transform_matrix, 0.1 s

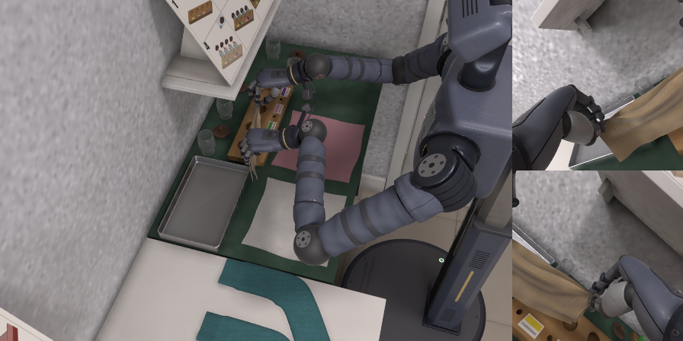R 619 -137 167, 42 12 -90, 87 24 43, 2, tips 14 33 124, 21 46 124, 4 55 124, -13 48 122, -28 49 109. L 574 63 166, 43 7 -90, -89 -14 -43, 0, tips 17 -40 122, 21 -55 124, 4 -47 125, -13 -47 122, -28 -49 109. Base. Camera 176 987 1372, 24 -57 -79, -94 -32 -5
right matrix: -0.268 0.868 0.417 0.619 0.963 0.241 0.117 -0.137 0.001 0.434 -0.901 0.167; gripper: 0.002; thumb: 0.014 0.033 0.124; index: 0.021 0.046 0.124; middle: 0.004 0.055 0.124; ring: -0.013 0.048 0.122; little: -0.028 0.049 0.109
left matrix: 0.156 -0.891 0.427 0.574 -0.988 -0.141 0.067 0.063 0.001 -0.432 -0.902 0.166; gripper: 0.000; thumb: 0.017 -0.040 0.122; index: 0.021 -0.055 0.124; middle: 0.004 -0.047 0.125; ring: -0.013 -0.047 0.122; little: -0.028 -0.049 0.109
base: 0.000 0.000 0.000

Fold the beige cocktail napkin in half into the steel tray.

right matrix: -0.270 0.867 0.418 0.618 0.963 0.243 0.118 -0.138 0.001 0.434 -0.901 0.168; gripper: 0.000; thumb: 0.016 0.042 0.121; index: 0.020 0.041 0.122; ring: -0.013 0.047 0.122
left matrix: 0.156 -0.888 0.433 0.574 -0.988 -0.139 0.070 0.063 -0.002 -0.439 -0.899 0.167; thumb: 0.016 -0.042 0.122; index: 0.021 -0.055 0.123; middle: 0.004 -0.044 0.124; little: -0.027 -0.050 0.109
base: 0.000 0.000 0.080
